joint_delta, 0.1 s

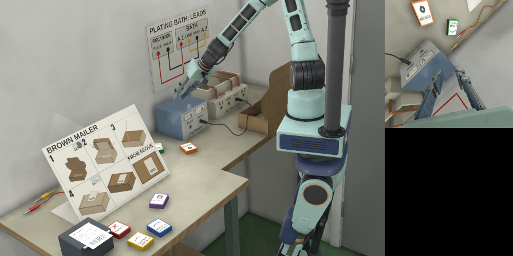R joints 68 35 65 128 67 -23 -51, 568 -99 208, 65 -5 -76, 53 75 40, 36. Torso joints 438. Base. Camera -263 1684 993, 37 -82 -43, -93 -37 -8

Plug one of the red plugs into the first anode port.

R422515421435437599637500 B500500500
